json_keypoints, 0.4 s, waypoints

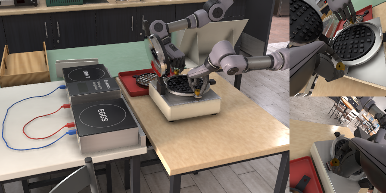R 484 -137 132, 0 0 -100, -62 78 0, 10, tips 15 30 124, 22 64 125, 5 45 63, -12 43 56, -28 41 51. L 475 97 132, 0 0 -100, -66 75 0, 11, tips 16 -28 124, 22 -62 126, 5 -45 63, -12 -43 56, -28 -40 51. Base. Camera 1026 1271 747, -23 -86 -45, -96 26 0
{"right": {"points": [483.6, -136.8, 251.6, 492.8, -148.3, 131.6, 474.5, -125.1, 131.6], "thumb": [15.2, 29.6, 124.0], "index": [21.9, 63.5, 125.4], "middle": [5.0, 45.0, 62.9], "ring": [-11.8, 43.1, 55.6], "little": [-27.8, 40.6, 50.8]}, "left": {"points": [474.4, 97.0, 251.8, 464.5, 108.9, 131.8, 485.3, 85.6, 131.9], "thumb": [15.6, -27.5, 124.5], "index": [21.8, -62.4, 125.5], "middle": [5.0, -45.0, 62.6], "ring": [-11.8, -42.7, 55.8], "little": [-27.7, -40.1, 50.9]}, "base": [0.0, 0.0, 0.000]}

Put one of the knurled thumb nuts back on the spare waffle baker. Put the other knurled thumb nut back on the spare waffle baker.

{"right": {"points": [483.9, -139.9, 250.4, 482.5, -149.2, 130.4, 485.2, -129.4, 130.5], "thumb": [18.8, 44.1, 120.0], "index": [20.9, 47.9, 119.9], "middle": [5.0, 44.8, 63.3], "ring": [-11.6, 43.2, 55.6], "little": [-27.7, 40.7, 50.8]}, "left": {"points": [474.0, 95.1, 250.6, 474.3, 104.7, 130.6, 473.6, 84.8, 130.7], "thumb": [15.6, -37.5, 122.5], "index": [20.8, -53.0, 122.6], "middle": [5.0, -45.1, 62.5], "ring": [-11.5, -41.9, 56.4], "little": [-27.5, -40.2, 50.8]}, "base": [0.1, 0.2, 0.000]}
